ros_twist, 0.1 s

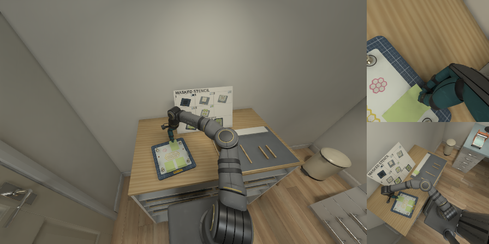R 536 129 24, -53 -7 -84, 81 26 -53, 0, tips 13 35 104, 17 44 105, 3 43 105. Base. Camera 22 145 660, 73 -13 -68, -17 -99 0

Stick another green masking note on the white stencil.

twist: {linear: {x: 0.005, y: 0.003, z: 0.003}, angular: {x: 0.00, y: 0.00, z: 0.00}}
gripper: {position: 0.000}
thumb: {thumb_x: 0.000, thumb_y: -0.020, thumb_z: 0.005}
index: {index_x: 0.003, index_y: 0.026, index_z: 0.013}
middle: {middle_x: 0.000, middle_y: 0.000, middle_z: 0.000}
cmd_vel: {linear: {x: 0.000, y: 0.000}, angular: {z: 0.00}}
